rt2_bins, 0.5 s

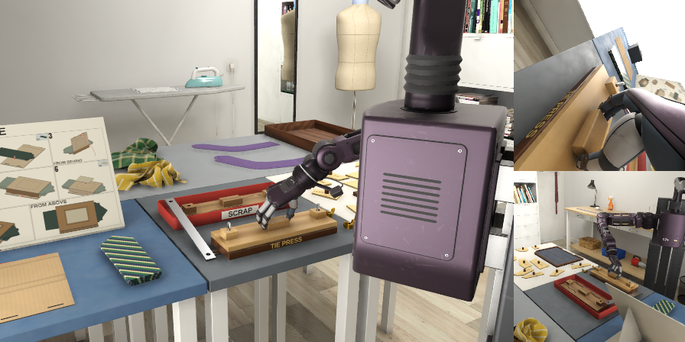R 431 -310 43, 35 -18 -92, 50 86 2, 55, tips 13 7 104, 20 74 106, 6 74 105, -9 36 47, -18 36 43. Base. Camera -64 623 485, 49 -83 -29, -86 -51 0

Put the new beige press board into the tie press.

0 129 127 127 128 128 128 34 127 101 131 129 145 128 128 145 130 128 128 129 128 128 129 128 128 128
